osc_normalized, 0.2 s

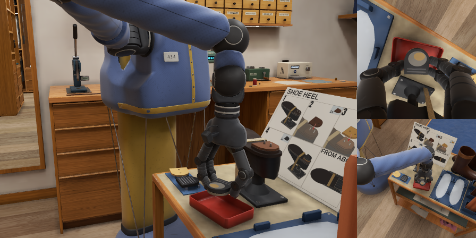R 759 -316 74, -3 0 -100, -99 -14 3, 51, tips 0 -37 176, 15 36 178, -15 36 178. Camera 1324 -862 416, -79 57 -22, 59 81 0

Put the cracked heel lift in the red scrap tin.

[-0.003, 0.000, -0.101, 0.000, 0.000, 0.000, 0.52, 0.000, 0.000, 0.000, 0.000, 0.000, 0.000, 0.000, 0.000, 0.000]
